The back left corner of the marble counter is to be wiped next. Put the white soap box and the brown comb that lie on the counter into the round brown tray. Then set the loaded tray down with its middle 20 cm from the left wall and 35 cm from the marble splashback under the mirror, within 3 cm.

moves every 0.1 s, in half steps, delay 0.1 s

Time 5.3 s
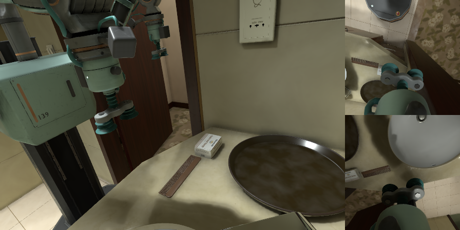C525 R474534320500600500443500418040e397468347 L486527426499600500557501582040e462462492

hold
Le489492497
Le469478495
Le458470493
Le453470490
Le456474489
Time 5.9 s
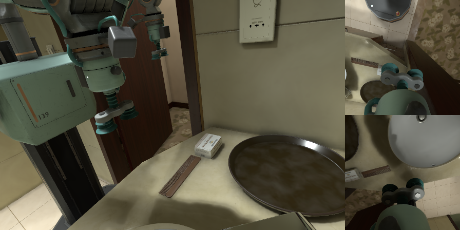C525 R474534320500600500443500418040e397468347 L486527426499600500557500582040e453456491

hold
hold
hold
L513518481499500498500e528512489
L524538458497500497500e548520472
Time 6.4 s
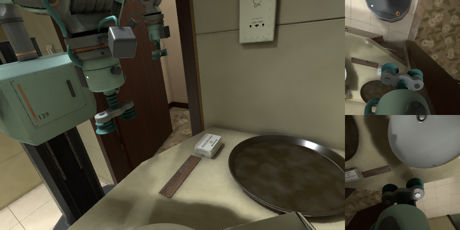C525 R474534320500600500443500418040e397468347 L487528425500600500557500582040e453455489

L534554443496500495500e551522456
L538562437496502493500
L538566437495502491500
L535568438493500492500
L533570441494500494500
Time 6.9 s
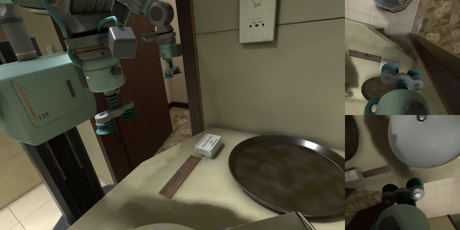C525 R474534320500600500443500418040e397468347 L497545409505600496558500582040e466462474

L534572443494502494500
L533574445493502492500
L530574448495500491500
L529576453496500493500
L527578453494502494500
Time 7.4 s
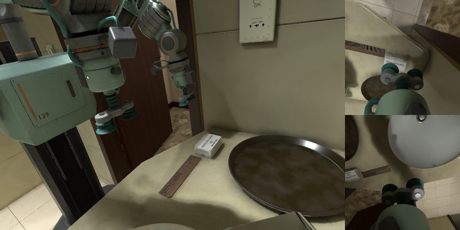C525 R474534320500600500443500418040e397468347 L506566395511599492558500581040e476472459

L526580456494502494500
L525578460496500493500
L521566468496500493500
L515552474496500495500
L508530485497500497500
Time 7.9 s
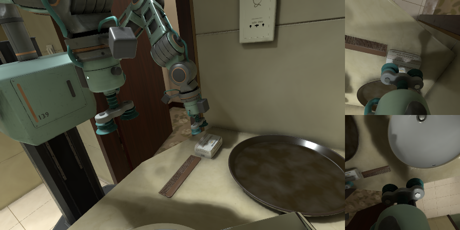C525 R474534320500600500443500418040e397468347 L512584385516598489559500581040e481482448

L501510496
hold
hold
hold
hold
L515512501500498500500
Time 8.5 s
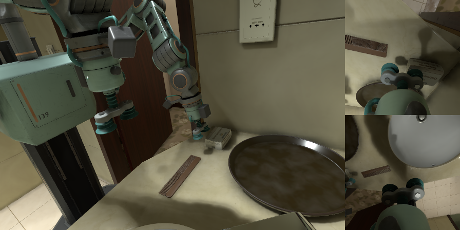C525 R474534320500600500443500418040e397468347 L512586384517598488559500581040e483485446

L528524503500496500500
L530528503500494500500
L526528502500494500500
L515526501
L508520498
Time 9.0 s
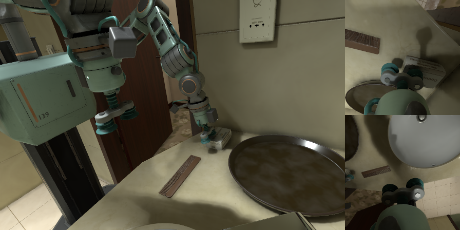C525 R474534320500600500443500418040e397468347 L518592385517598488556500583040e485490445

L503514497
L502510499
hold
hold
L501500502500500500460
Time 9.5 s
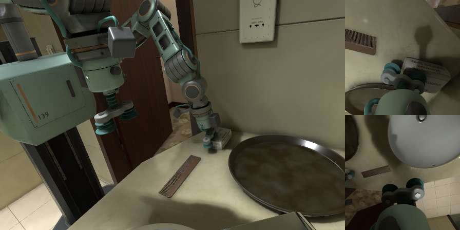C525 R474534320500600500443500418040e397468347 L519595384517598488555500583040e486493443

hold
L500502500
hold
hold
hold
